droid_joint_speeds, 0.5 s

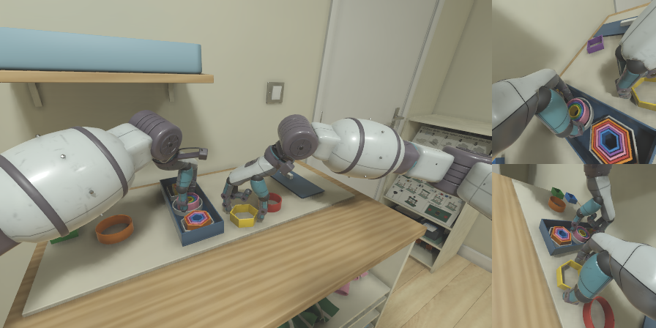R joints 119 46 -76 116 73 -68 28, 705 -41 922, 0 -1 -100, 73 69 -1, 49, tips 22 11 153, 21 108 155, 9 54 93. L joints 120 43 -75 102 69 -70 32, 818 90 931, -1 0 -100, -88 47 1, 39, tips 21 -18 154, 21 -98 155, 9 -56 79. Torso joints 289. Base. Camera 253 195 1288, 81 -42 -40, -45 -89 4

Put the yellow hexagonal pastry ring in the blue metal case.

[-0.01, 0.00, 0.00, 0.00, 0.00, 0.00, 0.00, 0.76, 0.000, 0.010, -0.001, 0.002, -0.009, -0.001, 0.000, -0.001, -0.005, 0.03, 0.00, -0.02, 0.00, 0.02, 0.00, 0.00, 0.60, 0.000, 0.015, 0.000, 0.000, -0.015, 0.000, 0.000, 0.001, 0.007, 0.004, 0.000, 0.000, 0.000]
